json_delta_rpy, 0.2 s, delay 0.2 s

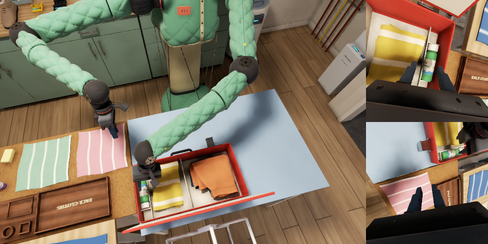R 668 -477 1044, 34 0 -94, 94 0 34, 24. L 890 -392 925, 34 -19 -92, 0 -98 20, 50. Base. Camera 1119 -261 1836, -48 9 -87, 23 97 -3

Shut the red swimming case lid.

{"left": {"position": {"x": -0.5, "y": 0.0, "z": 0.5}, "grip": 0.48}}
